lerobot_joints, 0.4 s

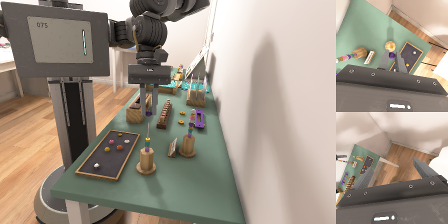R joints 7 115 28 142 -52 13 -17, 415 -338 340, 63 29 -72, 14 -95 -27, 110. L joints 120 31 -115 106 -64 4 -29, 593 215 185, 35 -8 -93, -22 -97 0, 17. Torso joints 672. Base. Camera 1043 57 407, -82 39 -42, 39 91 9
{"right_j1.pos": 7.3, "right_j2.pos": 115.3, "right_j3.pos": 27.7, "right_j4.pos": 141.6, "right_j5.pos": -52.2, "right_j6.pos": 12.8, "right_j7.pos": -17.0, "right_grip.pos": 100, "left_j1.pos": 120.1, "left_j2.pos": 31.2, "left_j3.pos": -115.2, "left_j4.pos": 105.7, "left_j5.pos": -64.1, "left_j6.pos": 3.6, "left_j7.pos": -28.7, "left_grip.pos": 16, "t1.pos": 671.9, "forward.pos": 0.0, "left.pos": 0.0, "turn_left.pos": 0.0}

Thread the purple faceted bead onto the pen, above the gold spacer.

{"right_j1.pos": 7.3, "right_j2.pos": 115.3, "right_j3.pos": 27.7, "right_j4.pos": 141.6, "right_j5.pos": -52.3, "right_j6.pos": 12.8, "right_j7.pos": -17.1, "right_grip.pos": 100, "left_j1.pos": 119.2, "left_j2.pos": 29.8, "left_j3.pos": -115.3, "left_j4.pos": 102.1, "left_j5.pos": -63.7, "left_j6.pos": 4.3, "left_j7.pos": -30.7, "left_grip.pos": 0, "t1.pos": 671.9, "forward.pos": -0.1, "left.pos": 0.0, "turn_left.pos": 0.0}
